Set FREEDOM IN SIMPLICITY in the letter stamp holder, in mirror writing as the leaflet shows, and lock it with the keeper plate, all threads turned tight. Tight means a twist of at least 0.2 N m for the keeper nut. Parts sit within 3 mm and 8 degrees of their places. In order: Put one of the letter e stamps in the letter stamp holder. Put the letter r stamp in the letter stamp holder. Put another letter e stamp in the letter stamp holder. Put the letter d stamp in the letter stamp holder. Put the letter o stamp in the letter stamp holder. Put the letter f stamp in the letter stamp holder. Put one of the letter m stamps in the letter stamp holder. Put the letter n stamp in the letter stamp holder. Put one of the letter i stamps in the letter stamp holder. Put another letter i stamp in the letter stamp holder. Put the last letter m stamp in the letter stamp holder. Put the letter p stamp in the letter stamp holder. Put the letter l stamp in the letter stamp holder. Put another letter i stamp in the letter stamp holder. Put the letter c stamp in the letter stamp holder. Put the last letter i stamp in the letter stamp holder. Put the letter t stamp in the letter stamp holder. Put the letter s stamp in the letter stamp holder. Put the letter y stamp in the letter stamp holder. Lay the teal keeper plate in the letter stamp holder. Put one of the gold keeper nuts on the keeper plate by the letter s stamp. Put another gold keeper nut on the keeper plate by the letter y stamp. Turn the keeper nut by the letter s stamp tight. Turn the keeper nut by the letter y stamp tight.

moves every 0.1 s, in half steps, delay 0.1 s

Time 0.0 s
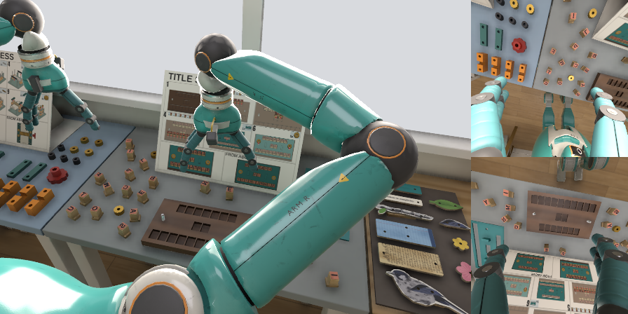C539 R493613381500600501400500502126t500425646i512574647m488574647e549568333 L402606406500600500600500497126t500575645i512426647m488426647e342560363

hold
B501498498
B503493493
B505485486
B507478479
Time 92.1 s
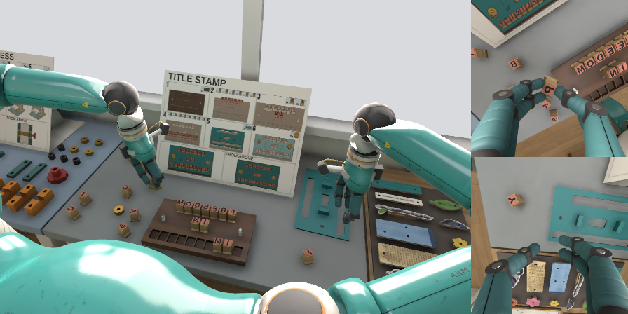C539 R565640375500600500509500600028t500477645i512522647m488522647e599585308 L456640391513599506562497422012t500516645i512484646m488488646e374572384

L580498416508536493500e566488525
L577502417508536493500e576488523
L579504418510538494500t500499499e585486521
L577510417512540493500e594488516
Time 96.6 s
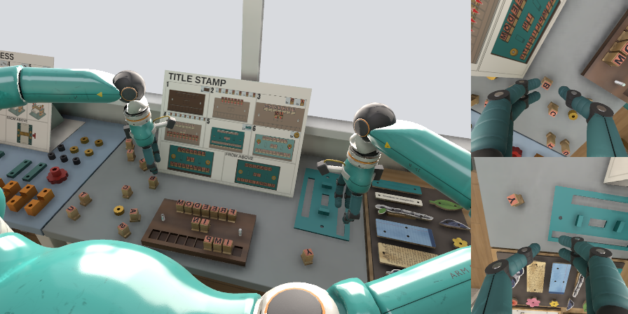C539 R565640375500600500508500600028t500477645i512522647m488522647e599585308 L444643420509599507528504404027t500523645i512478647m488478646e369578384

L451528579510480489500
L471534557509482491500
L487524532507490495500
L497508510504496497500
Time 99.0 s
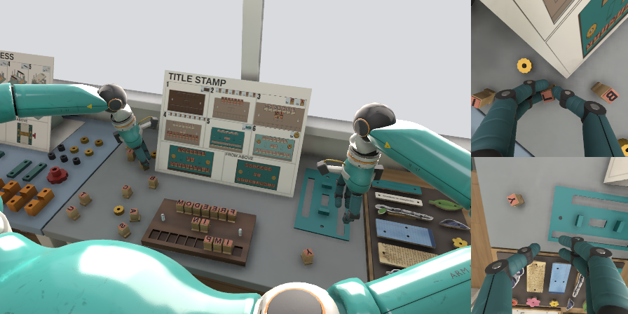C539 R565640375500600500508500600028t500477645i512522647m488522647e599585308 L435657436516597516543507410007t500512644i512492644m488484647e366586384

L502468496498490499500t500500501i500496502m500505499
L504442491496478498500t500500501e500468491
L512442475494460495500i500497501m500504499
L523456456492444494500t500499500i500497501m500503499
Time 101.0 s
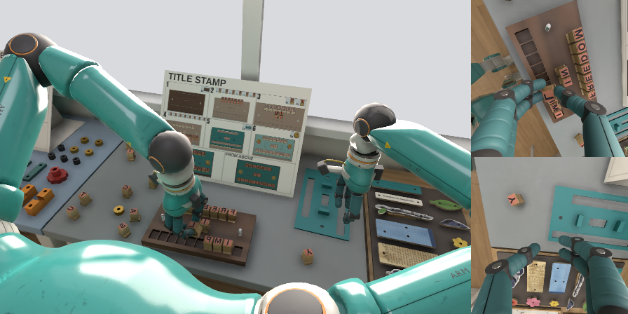C539 R565640375500600500509500600028t500477645i512522647m488522647e599585308 L479645363504598517554483582012t500515646i512486646m488484647e415561387

R499500502 L501532498
L500510500
hold
hold
L500502504501498498500
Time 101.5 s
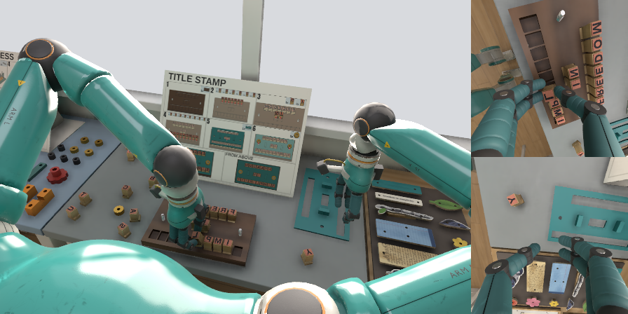C539 R565640375500600500508500600028t500477645i512522647m488522647e599585308 L479649362504599516551484584013t500515646i512486646m488484647e417563388

L499504506m500501499
L500506504501500498500
L499508502
L495506497
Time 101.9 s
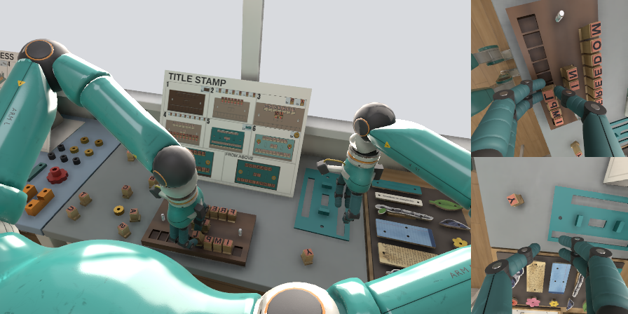C539 R565640375500600500508500600028t500477645i512522647m488522647e599585308 L479650363506598517550482585013t500515646i512486646m488484647e417564389

L494502495499500502500
L501502498494500513500
L510504503488500525500
L514508507485500535500
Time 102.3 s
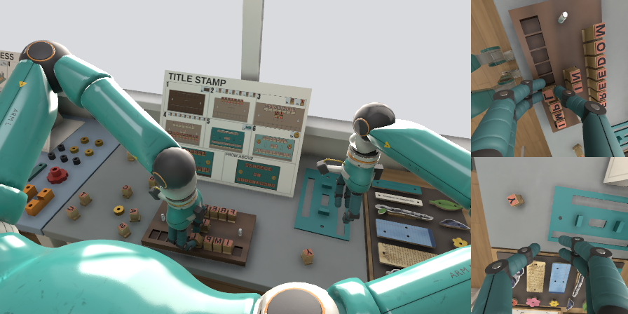C539 R565640375501600500508500600028t500477645i512522647m488522647e599585308 L479651363499599514551489585013t500515646i512486646m488484647e420565389

L514510507485500535500t500500499m500501500
L509508504490500522500t500500499
Lt500501500i500499500m500499500
Lt500502501i500497500m500498500
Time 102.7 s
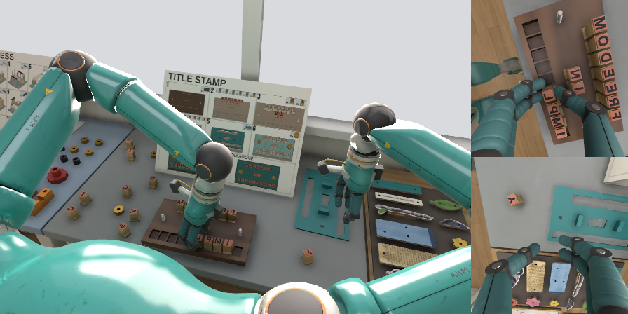C539 R565640375500600500509500600028t500477645i512522647m488522647e599585308 L481653364479598505552507585013t500515645i512486646m488484647e429568388

L499500497500500500500t500503501m500496500
L501500498m500497500
Lt500503500m500499500
hold
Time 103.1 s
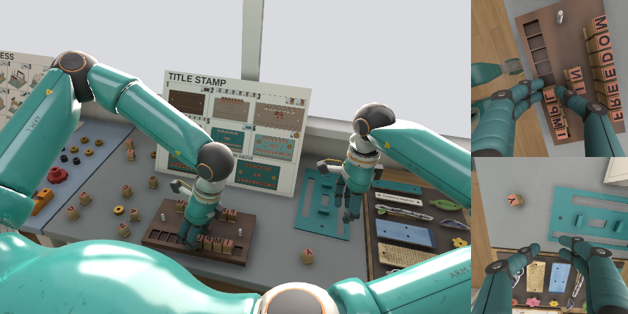C539 R565640375500600500508500600028t500477645i512522647m488522647e599585308 L481653363479598505552507585018t500518646i512483646m488481647e429568388

Li500499501
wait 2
L495476506503488499500t500503500i500496500m500497500
L488454516504474495500
L467456546508458493500
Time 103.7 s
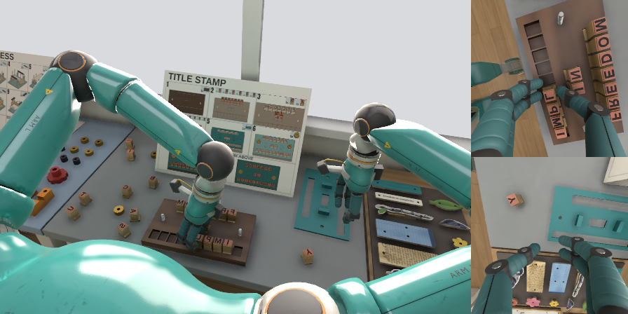C539 R565640375500600500509500600028t500477645i512522647m488522647e599585308 L480649364480598505547505588024t500521646i512480647m488480647e425565388

L445474578509446491500e410480503
L432486596509444491500e396490504
L429490601506448492500e400500501
L429494603505452494500
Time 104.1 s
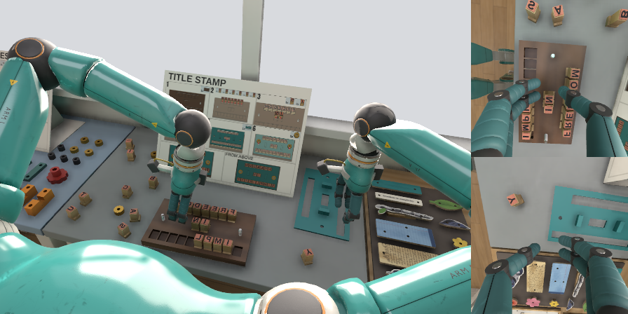C539 R565640375500600500508500600028t500477645i512522647m488522647e599585308 L468644382485599504509497600027t500523646i512478647m488478647e404563388

L428496601504454495500
L428498601504456495500
L427500602505458494500
L427502602505458494500
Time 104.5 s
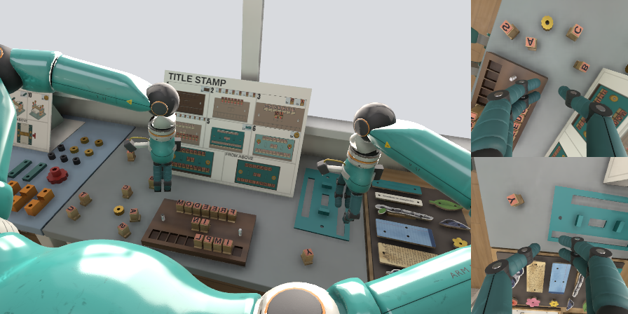C539 R565640375500600500508500600028t500477645i512522647m488522647e599585308 L453643404489599502474495597027t500523646i512478647m488478647e387567387

L428502601504458495500e461514493
L429502601504458495500e473514496
L429504601504458495500e482516500
L428508599504456495500
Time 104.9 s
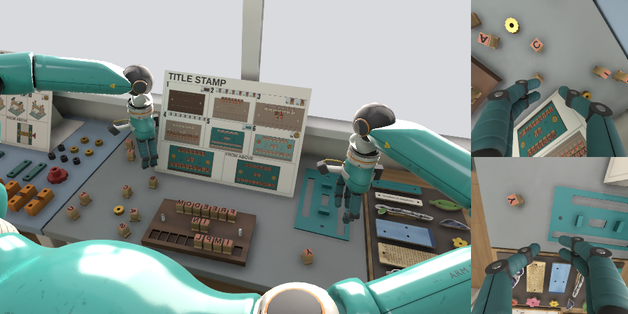C539 R565640375500600500508500600028t500477645i512522647m488522647e599585308 L439643424492600501448495585027t500523646i512478647m488478647e380569386

L428510601503454495500
L430512600503450495500
L434516597503446495500
L447520579503442495500
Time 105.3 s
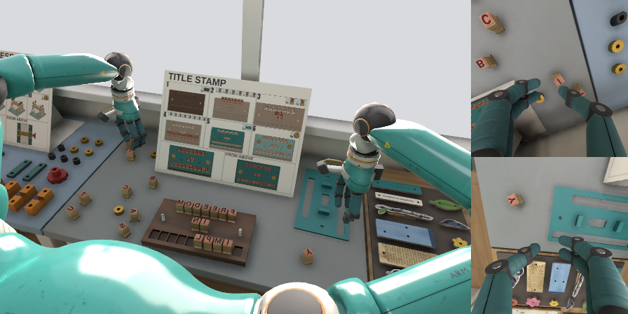C539 R565640375500600500509500600028t500477645i512522647m488522647e599585308 L422646449496600500418497557027t500523646i512478647m488478647e381577389

L459524558501444494500
L479516530502466496500
L496506509
hold
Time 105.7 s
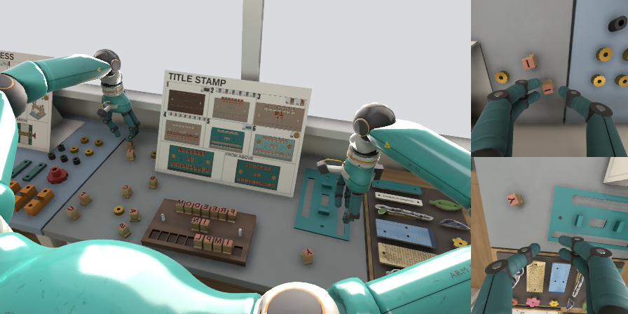C539 R565640375501600500508500600028t500477645i512522647m488522647e599585308 L414650460500600500404500528027t500523646i512478647m488478647e384582392

hold
L505504504
L510512507
L509526504
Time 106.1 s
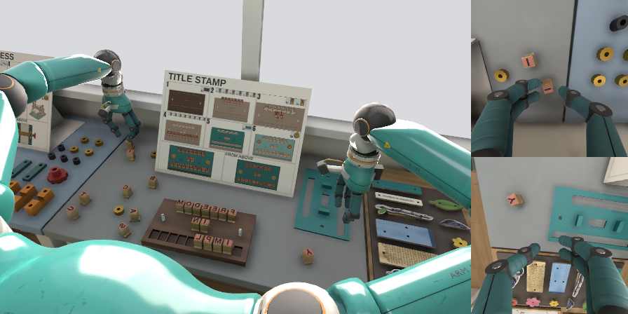C539 R565640375500600500508500600028t500477645i512522647m488522647e599585308 L415651460500600500404500528027t500523646i512478647m488478647e385582392

L504536502t500498500i500501500m500501500
L500530500t500499500i500502500m500502500
L500518500
L500508500m500501500
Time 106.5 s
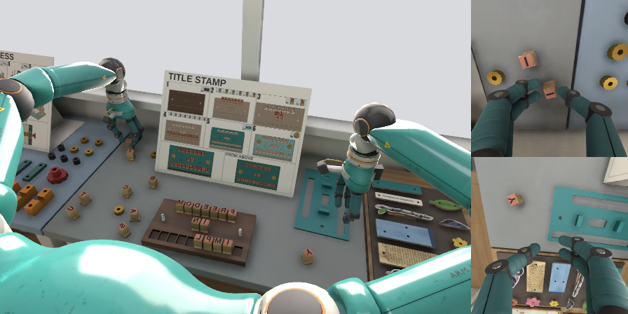C539 R565640375500600500508500600028t500477645i512522647m488522647e599585308 L416657461500600500404500528025t500522646i512479647m488479647e386585393

L500504500
hold
Lt500498500i500501500m500501500
Lt500490497i500507498m500507498
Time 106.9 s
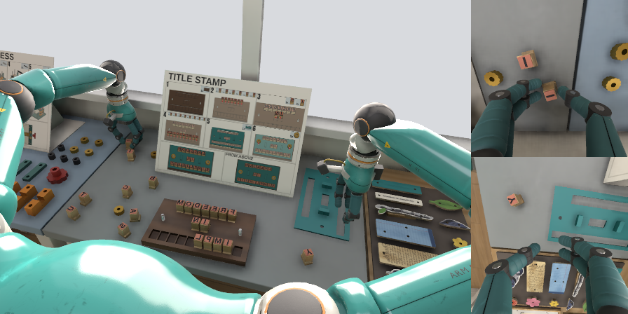C539 R565640375500600500508500600028t500477645i512522647m488522647e599585308 L416658461500600500404500528024t500521646i512480647m488480647e386586393

Lt500496500i500504500m500504500
Lt500492497i500506498m500506498
Lt500485494i500512496m500512496
Lt500482492i500514495m500514495
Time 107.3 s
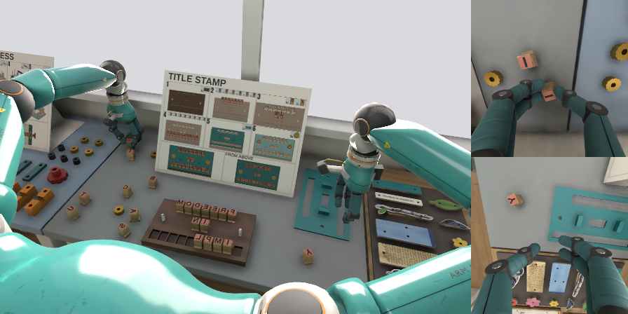C539 R565640375500600500508500600028t500477645i512522647m488522647e599585308 L416658461500600500404500528010t500513644i512487645m488484646e386586393

Lt500487494i500510496
Lt500491497i500503499m500513496
Lt500495499i500497502m500510497
Lt500498500i500495503m500508498
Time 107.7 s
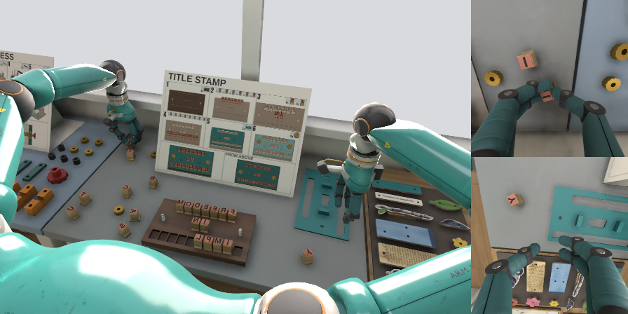C539 R565640375500600500508500600028t500477645i512522647m488522647e599585308 L416657461500600500404500528004t500511644i512495642m488483647e386585393

Lt500500501i500494503m500507498
L500484500t500502501i500494502m500505499
L501450498500502500500t500502500m500504499
L512432479502518496500t500501500i500496501m500503499
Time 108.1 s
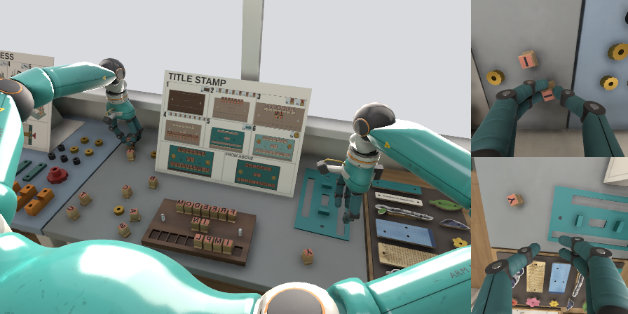C539 R565640375500600500508500600028t500477645i512522647m488522647e599585308 L416653460500600500404500529011t500515645i512489645m488484647e385583393

L532442447503542495500m500502499
L547460420503556493500e448456466
L557474410505556494500m500501500e450464465
L559482404505552494500e456474468
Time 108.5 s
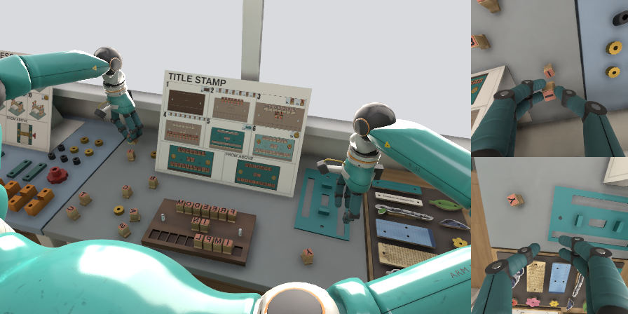C539 R565640375500600500509500600028t500477645i512522647m488522647e599585308 L424643448504600503418502557012t500516645i512487646m488485646e378576388

L561488400505550494500i500499501e466482475
L561488400505548494500t500500499m500501500e475484479
L562492399505548494500
L559494400506548496500
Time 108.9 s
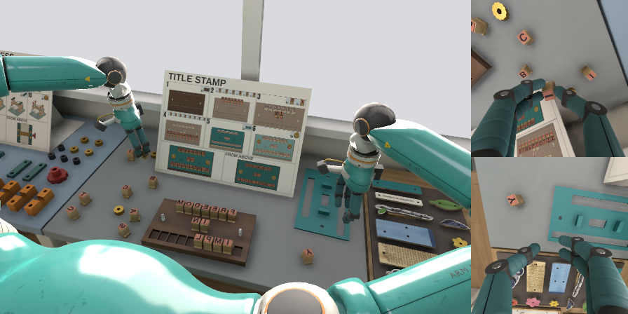C539 R565640375500600500508500600028t500477645i512522647m488522647e599585308 L438640423511599506449501586014t500516645i512485647m488484647e369571381

L561494400506546496500t500499500
L561498400507546495500t500497500i500502499m500503499
L561498400507546495500t500496500i500503499m500504499e515482501
L561500400509546495500i500502499
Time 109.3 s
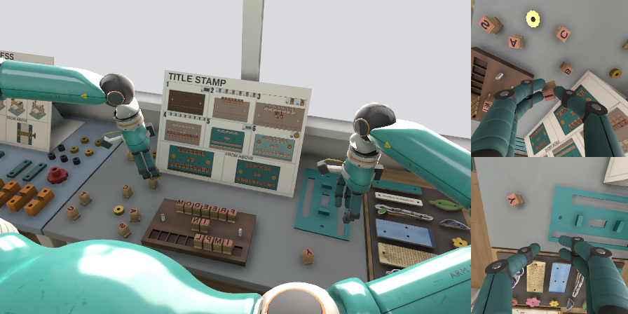C539 R565640375500600500509500600028t500477645i512522647m488522647e599585308 L452640401516598507482495598012t500515645i512487646m488484647e370568380

L562502399511546496500t500498500
L562504399511548496500m500503499
L559506400512550497500t500499499i500499500
L557512403514552498500m500502499e571480518
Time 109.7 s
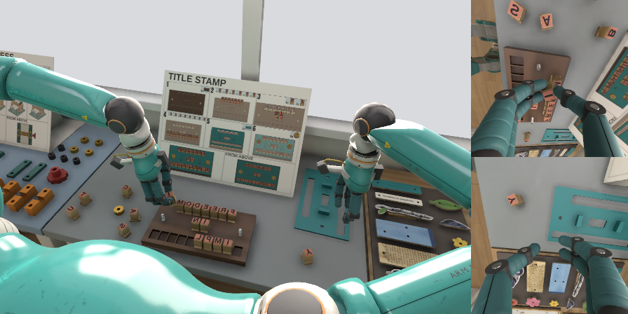C539 R565640375500600500508500600028t500477645i512522647m488522647e599585308 L465641378521597510519486597011t500515646i512488646m488484647e381564384

L554518410514556498500t500499499e576482517
L541530433512548497500
L520546467508528497500
L503542493503510499500
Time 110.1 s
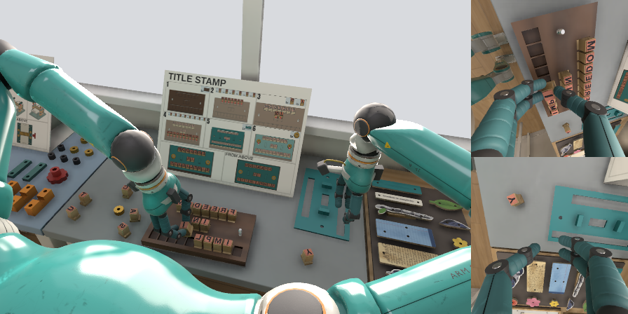C539 R565640375500600500509500600028t500477645i512522647m488522647e599585308 L473647364526596511549477584012t500515645i512487646m488484647e395564388

hold
L500504500t500499500
hold
Lm500501500
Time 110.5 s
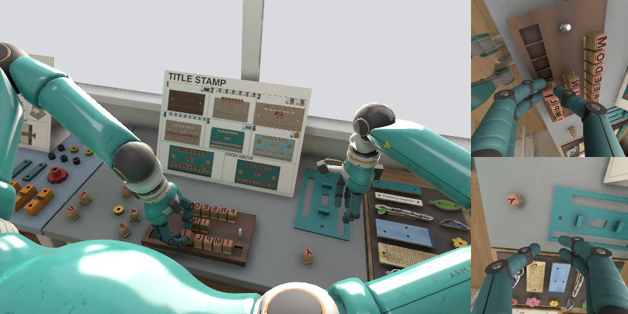C539 R565640375500600500508500600028t500477645i512522647m488522647e599585308 L473650364526596511550477584012t500515645i512487646m488484647e396565389

L501500503500502500500t500499500
L503502504503506499500
L504504502503506499500
L502508501
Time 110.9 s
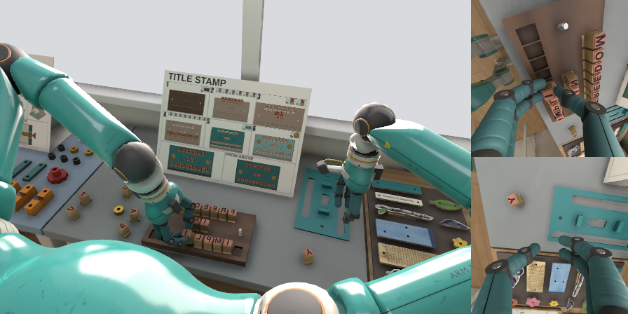C539 R565640375500600500508500600028t500477645i512522647m488522647e599585308 L474650364527596511552476582012t500515646i512487646m488484647e396566389

L498508499
L494504495
L495502496497500507500
L504502502491500520500
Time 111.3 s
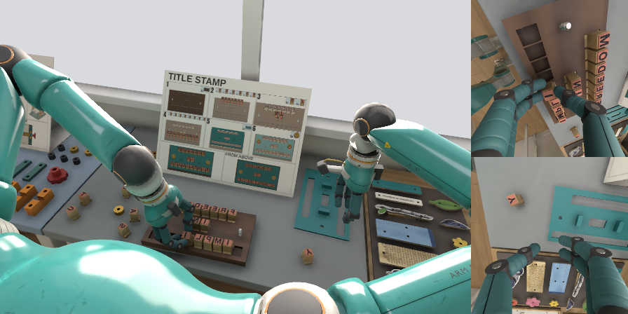C539 R565640375500600500508500600028t500477645i512522647m488522647e599585308 L473651364526596511552476582012t500515646i512487646m488484647e396566389

L513506506485500531500e557488501
L516508508485500537500e572496503
L513508504488500530500m500501500e558504503
Lt500500499m500500501
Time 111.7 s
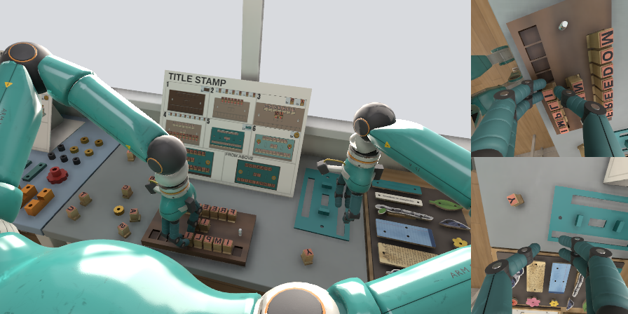C539 R565640375500600500509500600028t500477645i512522647m488522647e599586308 L475653365501600500555499583012t500515646i512487646m488484647e410566390

Lt500502500i500498500m500498500
L500500500500500500500t500503500i500497500m500497500
Lt500504500i500497500m500496499
Li500497500m500498499
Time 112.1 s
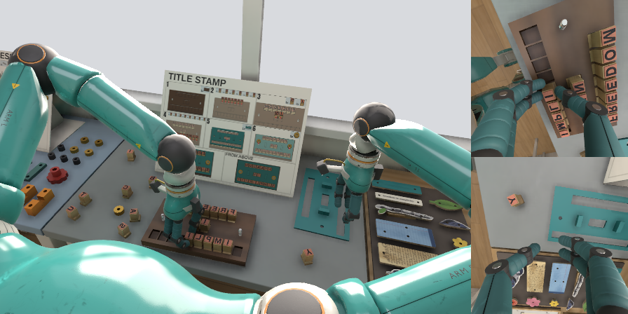C539 R565640375500600500508500600028t500477645i512522647m488522647e599586308 L475653365500600500555500583016t500517645i512485646m488482647e411566390

hold
Lm500501500
hold
Li500499500
Li500499501
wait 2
L489470508t500504500i500496500m500497500
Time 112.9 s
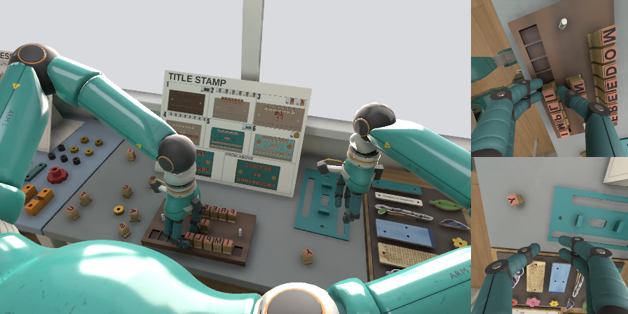C539 R565640375500600500509500600028t500477645i512522647m488522647e599586308 L475653365500600500555500583021t500519645i512481647m488481647e411566390

L474442521
L446450547t500503500i500497500m500497500
L420474570
L408488582e384514482
